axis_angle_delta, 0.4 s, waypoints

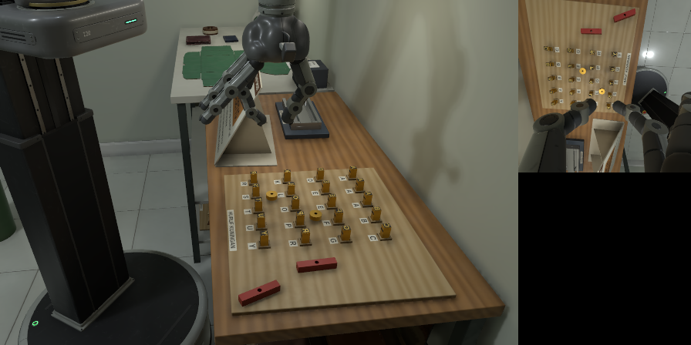R 547 22 1062, 0 0 -100, -83 -56 0, 28, tips 0 -26 176, 30 124 157, 0 24 178, -30 124 157. Base. Camera 842 -622 1372, -38 76 -53, 89 45 0

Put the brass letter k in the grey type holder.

position: -1.9 10.5 -11.8; rotation: -0.15 0.05 -0.99 1.4; gripper: 2.8; thumb: 0.0 0.0 0.0; index: 0.0 0.0 0.0; middle: 0.0 0.0 0.0; ring: 0.0 0.0 0.0
base: 0.0 0.0 0.0
